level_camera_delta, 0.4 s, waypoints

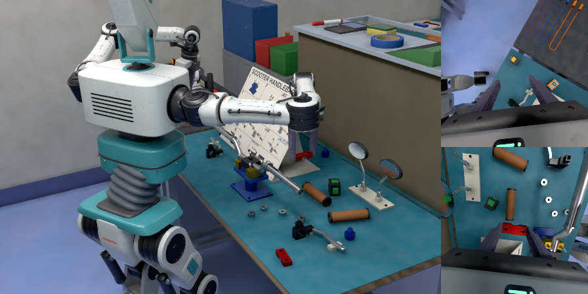R 243 777 1623, 1 100 0, -93 1 -37, 65. L -188 690 2057, -22 97 11, 45 0 89, 81. Base. Camera 930, -2 41 91, 100 5 0

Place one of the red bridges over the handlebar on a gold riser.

R353480552500495501490 L500500500
